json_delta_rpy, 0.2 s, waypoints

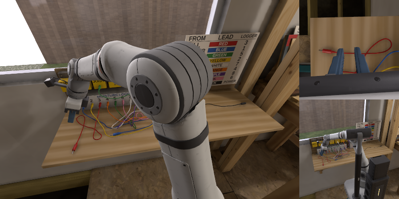R 446 399 113, -4 43 -90, 100 9 0, 20. Base. Head -9 38. Camera 9 137 512, 78 -12 -61, -15 -99 0

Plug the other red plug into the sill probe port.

{"arm": {"position": {"x": -15.1, "y": 2.4, "z": -9.1}, "rotation": {"roll": -1.1, "pitch": -0.1, "yaw": 22.0}}, "base": {"forward": -0.1, "left": 0.0, "turn_left": 0.0}}
